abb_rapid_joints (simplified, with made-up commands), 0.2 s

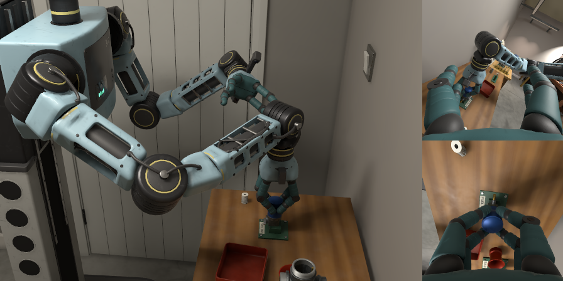R joints 55 21 -55 79 53 -102 40, 530 -116 77, 0 0 -100, 100 9 0, 6, tips 21 -9 129, 19 13 130, -19 8 129, -19 -10 129. L joints 13 6 -5 115 82 -75 65, 467 10 273, 22 -97 -7, -87 -23 43, 112, tips 19 66 131, 19 -66 131, -19 -66 131, -19 66 131. Torso joints 663. Base. Camera 441 -991 720, -6 88 -48, 100 7 0
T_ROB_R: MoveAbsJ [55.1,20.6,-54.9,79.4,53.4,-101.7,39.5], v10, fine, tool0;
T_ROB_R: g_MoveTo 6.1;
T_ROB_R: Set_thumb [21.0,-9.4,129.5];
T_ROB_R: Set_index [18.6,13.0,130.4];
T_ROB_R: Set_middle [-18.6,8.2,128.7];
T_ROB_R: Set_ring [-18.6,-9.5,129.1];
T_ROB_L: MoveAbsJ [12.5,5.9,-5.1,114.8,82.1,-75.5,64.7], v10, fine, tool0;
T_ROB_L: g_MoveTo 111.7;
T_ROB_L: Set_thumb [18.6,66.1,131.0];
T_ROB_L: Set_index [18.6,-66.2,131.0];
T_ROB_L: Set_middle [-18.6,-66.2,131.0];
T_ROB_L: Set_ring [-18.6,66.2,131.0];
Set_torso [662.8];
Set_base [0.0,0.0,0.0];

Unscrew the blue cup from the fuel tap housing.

T_ROB_R: MoveAbsJ [58.1,22.4,-59.7,79.7,57.7,-99.5,10.0], v100, fine, tool0;
T_ROB_R: g_MoveTo 0.0;
T_ROB_R: Set_thumb [18.8,1.4,124.5];
T_ROB_R: Set_index [18.6,-7.4,120.6];
T_ROB_R: Set_middle [-18.6,-6.9,120.7];
T_ROB_R: Set_ring [-18.6,6.8,120.6];
T_ROB_L: MoveAbsJ [12.3,5.9,-5.1,115.0,82.2,-75.5,64.5], v10, fine, tool0;
Set_torso [663.8];
Set_base [-0.1,0.1,0.0];
